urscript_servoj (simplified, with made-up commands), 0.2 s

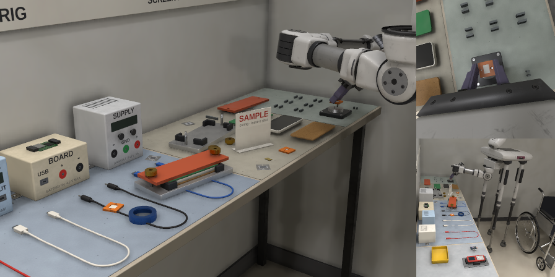R joints 34 93 95 102 -60 -99 66, 408 -554 58, 54 -21 -81, -36 -93 0, 33. Torso joints 580. Base. Camera 349 1233 524, 26 -91 -33, -96 -27 -1
servoj([0.5962, 1.6290, 1.6664, 1.7729, -1.0439, -1.7264, 1.1595])
rq_move(178)
set_torso([0.580])
set_base([0.000, 0.000, 0.0000])

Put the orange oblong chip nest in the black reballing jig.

servoj([0.5974, 1.6205, 1.6746, 1.7715, -1.0350, -1.7214, 1.1556])
rq_move(182)
